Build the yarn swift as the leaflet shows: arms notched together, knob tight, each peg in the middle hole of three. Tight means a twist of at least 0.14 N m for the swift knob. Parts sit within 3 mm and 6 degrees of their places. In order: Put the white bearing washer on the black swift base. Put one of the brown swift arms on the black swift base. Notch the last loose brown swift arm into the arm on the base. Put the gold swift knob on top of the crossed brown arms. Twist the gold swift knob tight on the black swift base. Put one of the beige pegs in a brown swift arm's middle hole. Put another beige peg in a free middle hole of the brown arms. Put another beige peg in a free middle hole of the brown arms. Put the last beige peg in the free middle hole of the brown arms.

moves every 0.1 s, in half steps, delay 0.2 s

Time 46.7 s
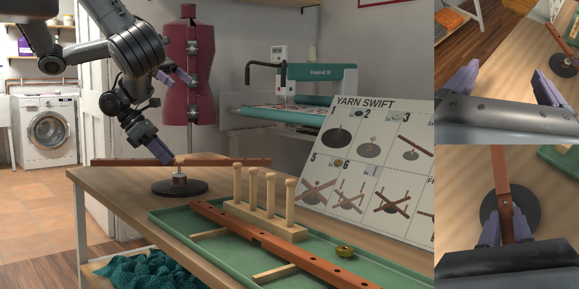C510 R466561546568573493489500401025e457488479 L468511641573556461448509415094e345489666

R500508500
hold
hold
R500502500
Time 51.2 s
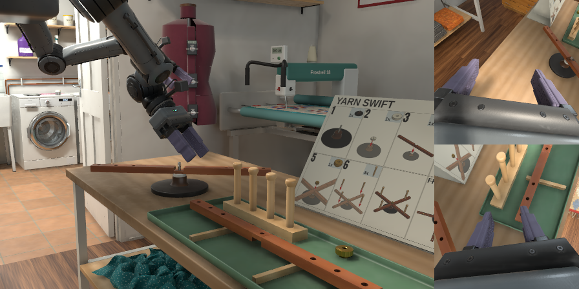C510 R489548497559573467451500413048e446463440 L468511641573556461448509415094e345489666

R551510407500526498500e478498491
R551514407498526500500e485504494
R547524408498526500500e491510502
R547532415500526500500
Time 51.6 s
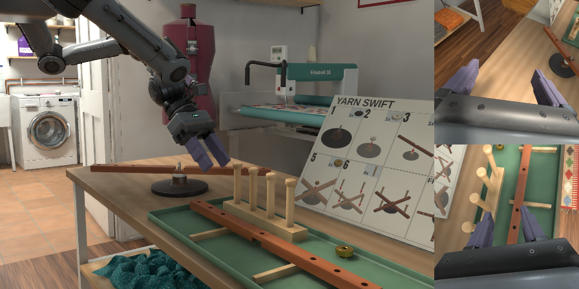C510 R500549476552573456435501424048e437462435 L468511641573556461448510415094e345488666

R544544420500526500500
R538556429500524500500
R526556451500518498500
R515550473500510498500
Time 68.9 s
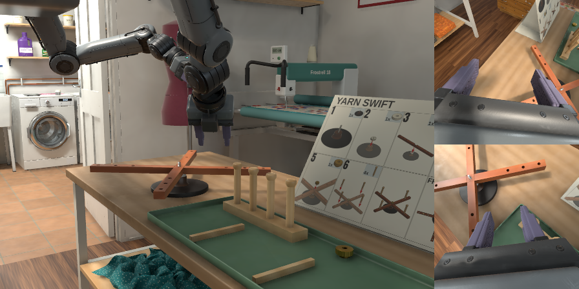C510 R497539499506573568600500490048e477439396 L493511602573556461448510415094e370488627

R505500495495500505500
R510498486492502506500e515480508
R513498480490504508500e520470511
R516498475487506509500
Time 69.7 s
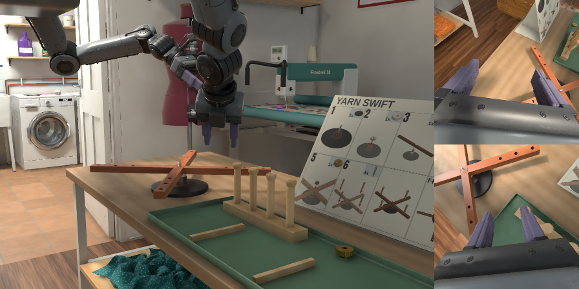C510 R501538492502581559599508485048e482431398 L493511602573556461448509415094e370488627

R537484433479522509500e496456499
R538480429480524507500e494456501
R536476426480524507500e487456495
R534474426480526506500e483462494
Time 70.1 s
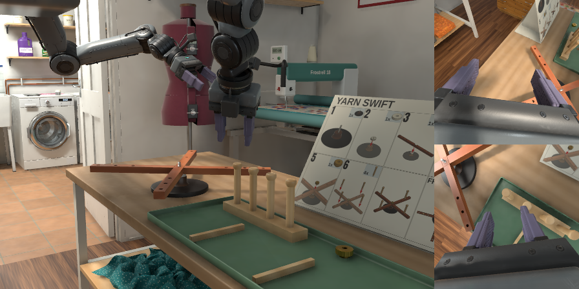C510 R509535480503589546595512471048e483421398 L493511601573556461448509415094e370488627

R530474427483528504500e481464493
R523476431485528505500e478470491
R519476439487526503500e478476491
R515480448489522503500e480480491
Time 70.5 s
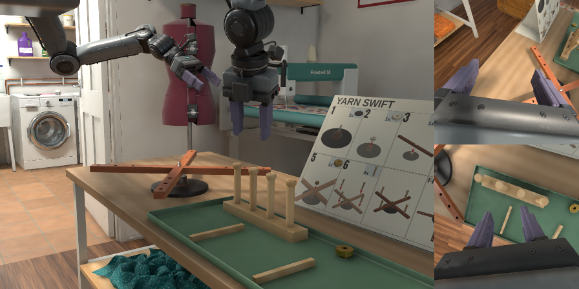C510 R516529463507595532587511451048e479412397 L493511602573556461448510415094e370488627

R512484460493518502500e485486494
R507488473496512501500e487490495
R504492482496508501500e493494496
R500498492e498500500
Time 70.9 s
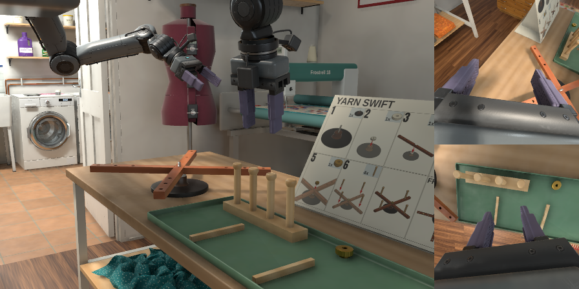C510 R519525452509597523576508436048e474407395 L493511601573556461448509415094e370489627

hold
hold
hold
R518516492498502501503
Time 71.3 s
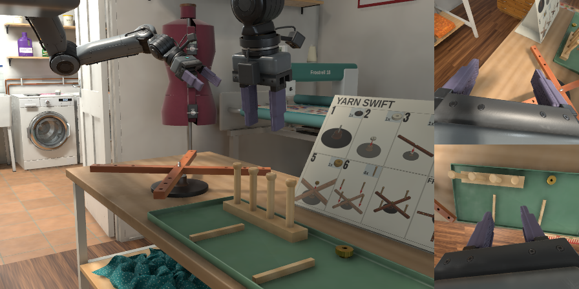C510 R520524449509597521574508433048e473406395 L493511601573556461448509415094e370489627

R537536484495506503500
R551552477493510504500
R558564473491512504497
R558572473491512504500
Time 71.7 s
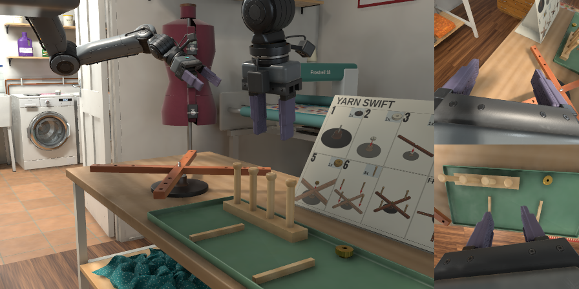C510 R525529447508598519572507431051e476411395 L493511601573556461448510415094e370489627

R558572473491512504500
R558574473490512506500
R558574473488512505500
R556574474489512503500
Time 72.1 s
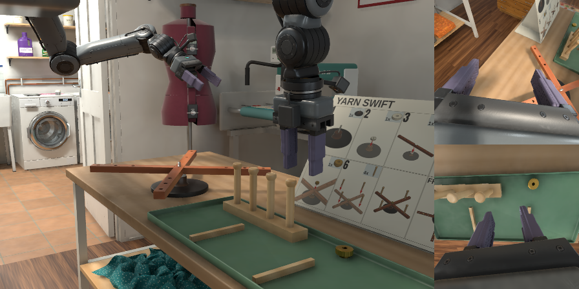C510 R538545441505599511565505424046e483430398 L493511601573556461448510415094e370489627

R553576476491512504500
R549574477491510504500
R540566481491510504500
R525556490
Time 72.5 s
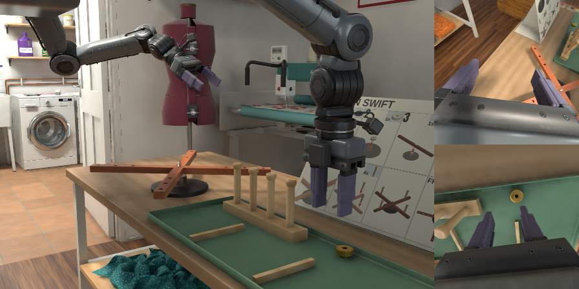C510 R549561435502600505557503418046e489451408 L493511601573556461448510415094e370489627

R512542495496502499500
R503524497
hold
hold
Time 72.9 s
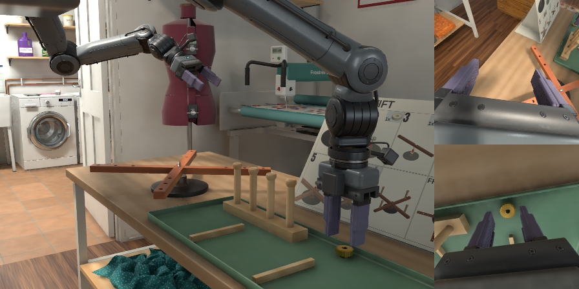C510 R554572433500600501554501416046e493462420 L493511602573556461448510415094e370489627

hold
R502516499
R502530499498500500500
R502530500
R502518500
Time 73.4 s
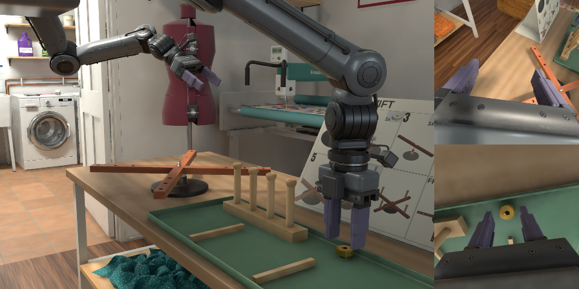C510 R554574433500600500554500416046e494463422 L493511601573556461448509415094e370489627

R500508500
hold
hold
hold
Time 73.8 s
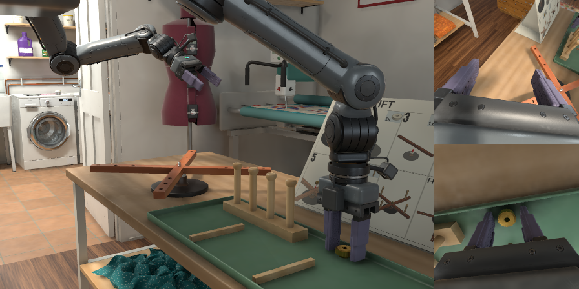C510 R554579433500600500554500416046e494466425 L493511602573556461448510415094e370489627

R500500498500500500460
R500500498500500500460
R500500500500500500460
hold
hold
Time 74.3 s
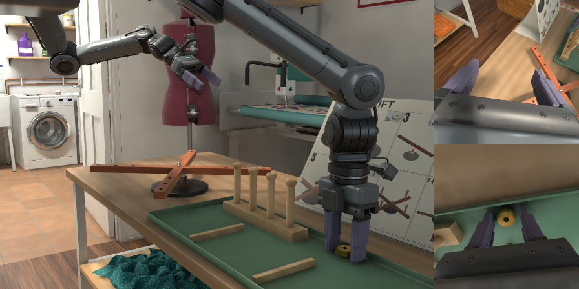C510 R554579432500600500554500416046e494466425 L493511601573556461448509415094e370489627

R500500500500500500462
hold
hold
R500494500
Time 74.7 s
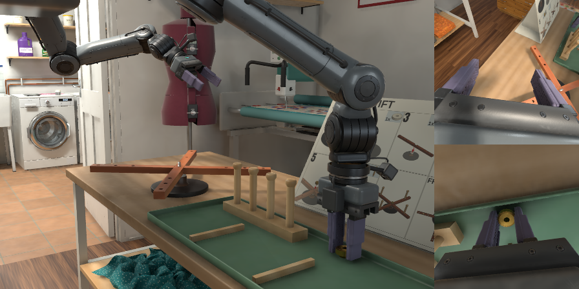C510 R554579433500600500554500416029e494466425 L493511602573556461448509415094e370489627

R500482500
R497462503500496500500
R494440509500486500500
R486424517500476500500
R477420527501472502500
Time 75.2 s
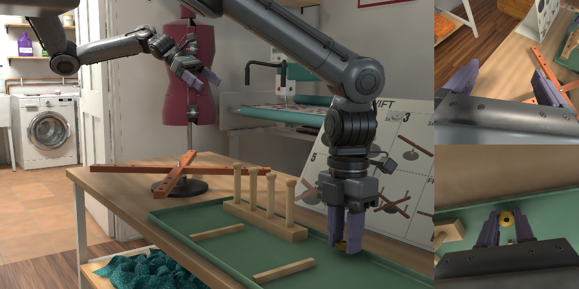C510 R554575433501600500555499417029e493463422 L493511602573556461448509415094e370489627

R468424538501472502500
R463428544500472502500
R460430546500472502500
R460434548502472500500
